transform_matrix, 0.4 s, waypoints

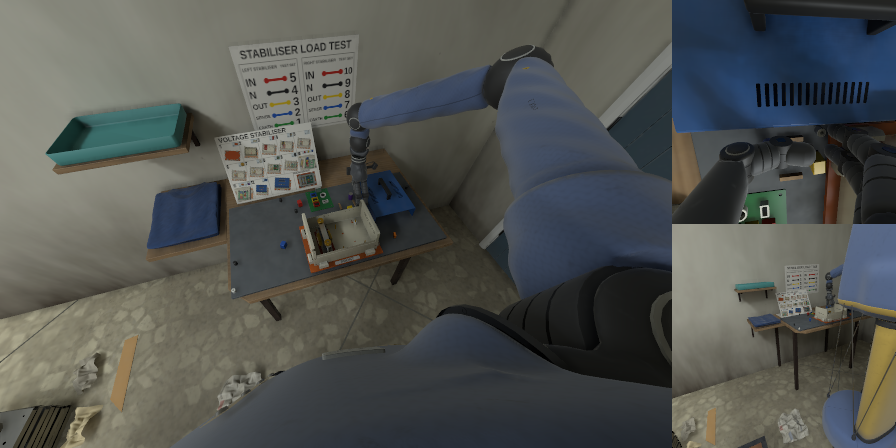R 802 -337 831, -12 1 -99, -99 9 12, 23, tips 0 21 144, 15 67 178, -15 66 178. Base. Head -17 53. Camera 129 -29 1582, 58 -18 -80, -30 -96 0
matrix: -0.094 -0.989 -0.117 0.802 -0.996 0.093 0.010 -0.337 0.001 0.117 -0.993 0.831; gripper: 0.023; thumb: 0.000 0.021 0.144; index: 0.015 0.067 0.178; middle: -0.015 0.066 0.178
base: 0.000 0.000 0.000
head: -0.300 0.918

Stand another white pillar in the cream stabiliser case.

matrix: -0.094 -0.989 -0.117 0.806 -0.996 0.093 0.010 -0.338 0.001 0.117 -0.993 0.824; gripper: 0.022; thumb: 0.000 0.022 0.143; index: 0.015 0.066 0.178
